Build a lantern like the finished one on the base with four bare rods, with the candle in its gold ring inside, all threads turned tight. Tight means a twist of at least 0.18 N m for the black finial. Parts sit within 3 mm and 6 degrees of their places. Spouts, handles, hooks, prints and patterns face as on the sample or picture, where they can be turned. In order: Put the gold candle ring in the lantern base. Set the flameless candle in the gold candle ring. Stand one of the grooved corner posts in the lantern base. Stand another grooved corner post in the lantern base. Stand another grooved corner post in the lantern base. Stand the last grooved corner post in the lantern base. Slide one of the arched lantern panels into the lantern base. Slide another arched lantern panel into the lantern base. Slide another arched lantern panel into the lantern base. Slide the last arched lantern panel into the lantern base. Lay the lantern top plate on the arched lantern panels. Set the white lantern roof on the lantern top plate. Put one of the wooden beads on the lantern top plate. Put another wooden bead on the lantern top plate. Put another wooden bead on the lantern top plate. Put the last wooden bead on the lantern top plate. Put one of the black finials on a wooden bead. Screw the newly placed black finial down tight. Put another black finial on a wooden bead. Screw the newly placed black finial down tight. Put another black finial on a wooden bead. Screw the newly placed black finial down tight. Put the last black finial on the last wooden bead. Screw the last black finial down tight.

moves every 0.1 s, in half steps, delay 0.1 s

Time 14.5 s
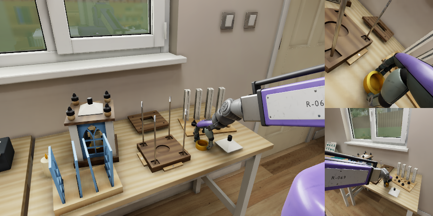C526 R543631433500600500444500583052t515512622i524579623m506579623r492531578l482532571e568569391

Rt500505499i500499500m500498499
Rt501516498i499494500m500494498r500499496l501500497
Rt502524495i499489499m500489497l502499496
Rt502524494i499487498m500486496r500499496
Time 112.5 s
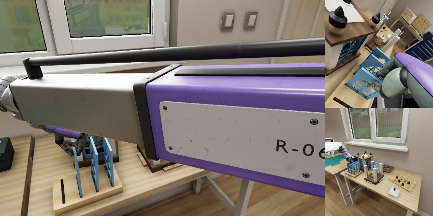C526 R435597373496600498589504545000t515540621i523556621m506556622r492529569l484530560e436541346

R504436500
R506414500r500500496l500501499
R508394498
R510384496
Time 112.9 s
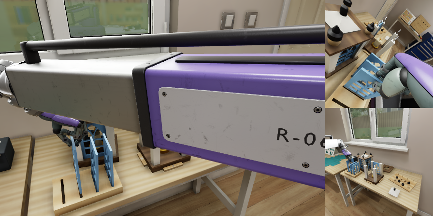C526 R436584373496600498589504545000t515540621i523555621m506556622r492528566l483530558e437527346

R514378494
R522380494r500501497l501500500
R538386498500498500500
R554392506500494500500
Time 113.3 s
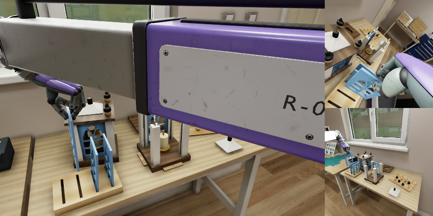C526 R439560372496600498589504545000t515540621i523555621m506556622r492529564l483531557e441507345

R572408518500476500500
R588424528502456498500
R594446536502442498500
R594460542504438498500
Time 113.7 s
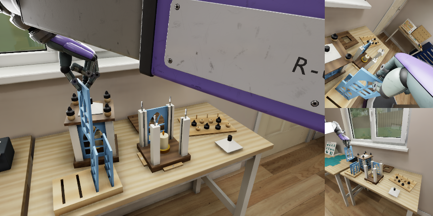C526 R453543376497600497578504562000t515540621i523555621m506556622r492529564l483531556e460494344

R590470544504436498500
R588478544504434498500
R584484544504434498500
R584488546504434498500
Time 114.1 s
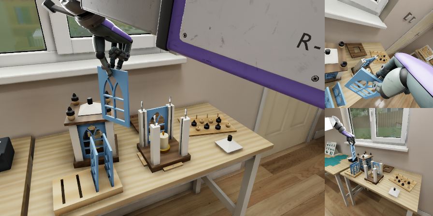C526 R471538385499600498544502590000t515540621i523555621m506556622r492529564l483531556e485492344

R584492546504434500500
R584494548504434502500
R588496552504434502500
R592498554504436502500
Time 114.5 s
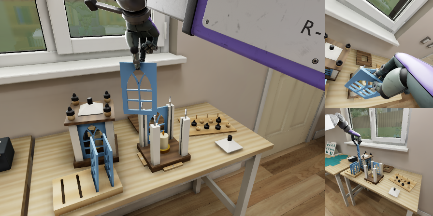C526 R487536394500600500500500600000t515540621i523555621m506556622r492529564l483531556e510492349

R592504556504440502500
R590508554504446502500
R568518542504462500500
R540524522502478500500
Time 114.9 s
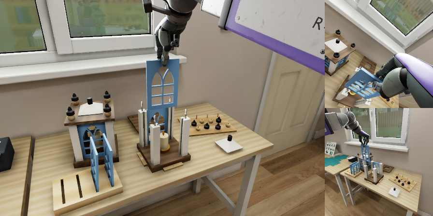C526 R504538405499600501462498592000t515540621i523555621m506556622r492529564l483531556e531494359

R516520508
hold
hold
hold
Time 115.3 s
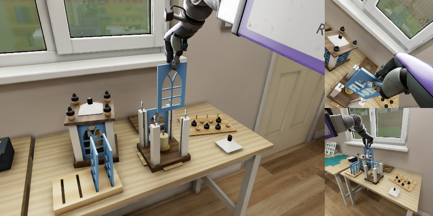C526 R507541407499600502456498590000t515540621i523555621m506556622r492529564l483531556e534496361

hold
Rt503522489m499488494l501500504
hold
Rl501500504
Rl501500504
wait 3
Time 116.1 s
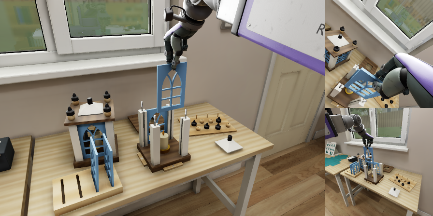C526 R507541407499600502456498590000t515540621i523555621m507556622r493529564l483530560e534496361

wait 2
R502508498500504500500
R502520500498506498500
R502532500
R502538500
R502536498
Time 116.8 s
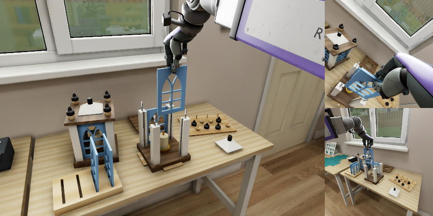C526 R507545407500600501459499591000t515540621i523555621m507556622r493529564l483530560e533499361

R502528498
R502516500
hold
hold
